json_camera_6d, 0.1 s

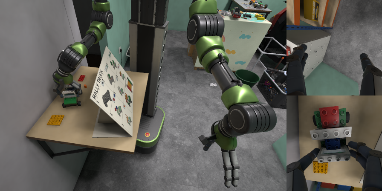R -405 -5 849, -3 72 69, 98 -11 17, 69, tips 0 -44 144, 12 42 145, -12 42 145. L 255 232 529, 1 92 40, -14 -39 91, 126, tips 0 75 145, 12 -74 147, -12 -74 147. Base. Camera 662, 4 -73 -69
{"right": {"position": [-0.405, -0.005, 0.849], "rotation": [-0.200, -0.685, 0.701, 0.979, -0.115, 0.167], "gripper": 0.069, "thumb": [0.000, -0.044, 0.144], "index": [0.012, 0.042, 0.145], "middle": [-0.012, 0.042, 0.145]}, "left": {"position": [0.255, 0.232, 0.529], "rotation": [-0.990, 0.064, -0.126, -0.141, -0.393, 0.909], "gripper": 0.126, "thumb": [0.000, 0.075, 0.145], "index": [0.012, -0.074, 0.147], "middle": [-0.012, -0.074, 0.147]}, "base": [0.000, 0.000, 0.000]}

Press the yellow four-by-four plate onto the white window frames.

{"right": {"position": [-0.404, -0.021, 0.826], "rotation": [-0.187, -0.687, 0.702, 0.982, -0.106, 0.158], "gripper": 0.068, "thumb": [0.000, -0.042, 0.142], "index": [0.012, 0.041, 0.142], "middle": [-0.012, 0.041, 0.142]}, "left": {"position": [0.254, 0.232, 0.529], "rotation": [-0.990, 0.064, -0.126, -0.141, -0.393, 0.909], "gripper": 0.126, "thumb": [0.000, 0.075, 0.145], "index": [0.012, -0.074, 0.147], "middle": [-0.012, -0.074, 0.147]}, "base": [0.000, 0.000, 0.000]}
